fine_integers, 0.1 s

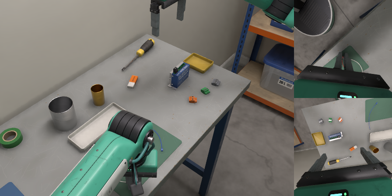R 655 -226 244, 0 0 -100, 0 100 0, 110. L 470 141 21, 0 -1 -100, 79 62 0, 8. Camera 207 399 672, 47 -55 -69, -76 -65 0
65529,-22586,24363,20,-31395,11,11000,46956,14147,2057,13736,28199,-69,759

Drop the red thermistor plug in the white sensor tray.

65523,-22581,24382,20,-31408,8,11000,47691,14155,4466,12478,28784,-63,0
